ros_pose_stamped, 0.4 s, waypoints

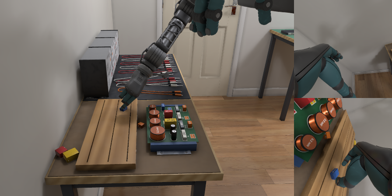R 417 -311 57, 44 -39 -81, 62 78 -4, 22, tips 15 21 124, 15 73 125, 6 44 74, -10 40 66. L 449 242 459, 0 0 -100, -100 0 0, 96, tips 15 12 123, 21 -106 124, 4 -106 125, -13 -107 122. Base. Camera 702 497 514, -38 -81 -45, -90 43 -1
right_pose: {position: {x: 0.4170, y: -0.3106, z: 0.0566}, orientation: {x: 0.309, y: 0.899, z: -0.121, w: 0.285}}
right_gripper: {position: 0.0224}
right_thumb: {thumb_x: 0.0151, thumb_y: 0.0209, thumb_z: 0.1238}
right_index: {index_x: 0.0149, index_y: 0.0726, index_z: 0.1252}
right_middle: {middle_x: 0.0061, middle_y: 0.0439, middle_z: 0.0744}
right_ring: {ring_x: -0.0098, ring_y: 0.0402, ring_z: 0.0657}
left_pose: {position: {x: 0.4487, y: 0.2424, z: 0.4593}, orientation: {x: 0.707, y: -0.707, z: 0.000, w: 0.000}}
left_gripper: {position: 0.0960}
left_thumb: {thumb_x: 0.0151, thumb_y: 0.0120, thumb_z: 0.1231}
left_index: {index_x: 0.0211, index_y: -0.1057, index_z: 0.1242}
left_middle: {middle_x: 0.0040, middle_y: -0.1062, middle_z: 0.1253}
left_ring: {ring_x: -0.0125, ring_y: -0.1069, ring_z: 0.1215}
base: {forward: 0.0000, left: 0.0000, turn_left: 0.000}

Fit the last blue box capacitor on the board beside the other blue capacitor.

right_pose: {position: {x: 0.4175, y: -0.3065, z: 0.0560}, orientation: {x: 0.436, y: 0.792, z: -0.206, w: 0.375}}
right_gripper: {position: 0.0226}
right_thumb: {thumb_x: 0.0152, thumb_y: 0.0207, thumb_z: 0.1238}
right_index: {index_x: 0.0147, index_y: 0.0727, index_z: 0.1251}
right_middle: {middle_x: 0.0060, middle_y: 0.0439, middle_z: 0.0745}
right_ring: {ring_x: -0.0098, ring_y: 0.0400, ring_z: 0.0651}
left_pose: {position: {x: 0.4487, y: 0.2425, z: 0.4593}, orientation: {x: 0.707, y: -0.707, z: 0.000, w: 0.000}}
base: {forward: 0.0001, left: 0.0001, turn_left: 0.000}
